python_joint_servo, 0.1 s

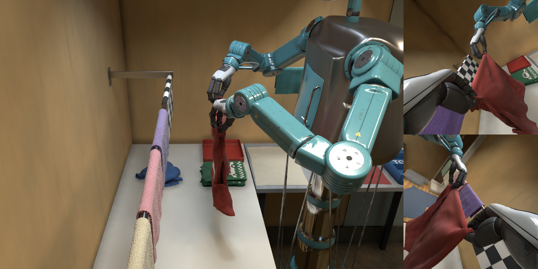R joints 31 46 -34 128 57 -61 6, 409 -114 500, 20 23 -95, 60 74 31, 0, tips 14 44 122, 21 57 125, 4 56 124. L joints 36 52 -37 123 74 -55 -9, 408 128 503, 16 -27 -95, -48 82 -31, 0, tips 15 -44 122, 20 -57 125, 5 -56 124. Torso joints 600. Base. Camera 467 1136 986, 0 -89 -45, -100 0 0
right.servo_j([0.543, 0.799, -0.588, 2.242, 0.990, -1.069, 0.097])
right.gripper.move(0.000)
right.move_thumb(0.014, 0.044, 0.122)
right.move_index(0.021, 0.057, 0.125)
right.move_middle(0.004, 0.056, 0.124)
left.servo_j([0.622, 0.904, -0.644, 2.149, 1.291, -0.964, -0.156])
left.gripper.move(0.000)
left.move_thumb(0.015, -0.044, 0.122)
left.move_index(0.020, -0.057, 0.125)
left.move_middle(0.005, -0.056, 0.124)
torso.move(0.600)
base.move(0.000, 0.000, 0.000)

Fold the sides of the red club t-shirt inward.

right.servo_j([0.533, 0.805, -0.605, 2.233, 0.980, -1.043, 0.091])
right.move_thumb(0.017, 0.062, 0.114)
right.move_index(0.020, 0.043, 0.119)
right.move_middle(0.004, 0.052, 0.123)
left.servo_j([0.608, 0.904, -0.655, 2.139, 1.283, -0.945, -0.168])
left.move_thumb(0.018, -0.060, 0.115)
left.move_index(0.020, -0.044, 0.120)
left.move_middle(0.005, -0.051, 0.122)
torso.move(0.623)
